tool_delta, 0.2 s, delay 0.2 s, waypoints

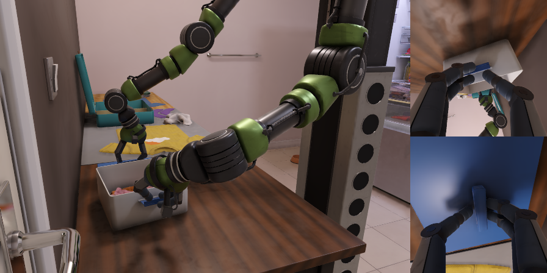R -266 400 998, -16 99 -6, -92 -17 -36, 20, tips 0 -18 145, 12 19 146, -12 19 147. L -107 323 610, -32 74 59, -95 -27 -17, 11, tips 0 15 145, 12 -13 146, -12 -13 147. Base. Camera 425, 0 28 96, 100 -1 0

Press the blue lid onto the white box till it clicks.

R500500501499500501497t500502501i500501500m500501500 L526488528500500500492t500496500i500505500m500505500 B500500500
